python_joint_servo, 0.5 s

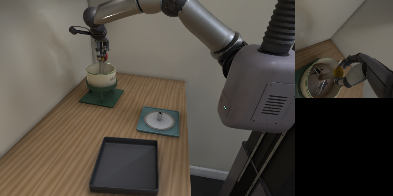R joints 130 -7 -22 65 -18 -63 90, 588 -309 1069, 1 0 -100, 0 -100 0, 35, tips 12 15 105, 20 63 105, 6 63 105, -9 34 55. Torso joints 795. Base. Camera 326 477 1359, 4 -85 -52, -99 -9 7
arm.servo_j([2.263, -0.117, -0.377, 1.139, -0.313, -1.093, 1.567])
arm.gripper.move(0.035)
arm.move_thumb(0.012, 0.015, 0.105)
arm.move_index(0.020, 0.063, 0.105)
arm.move_middle(0.006, 0.063, 0.105)
arm.move_ring(-0.009, 0.034, 0.055)
torso.move(0.795)
base.move(0.000, 0.000, 0.000)

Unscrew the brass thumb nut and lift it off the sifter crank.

arm.servo_j([2.012, -0.055, -0.457, 0.670, -0.178, -1.595, 1.882])
arm.gripper.move(0.033)
arm.move_thumb(0.013, 0.016, 0.104)
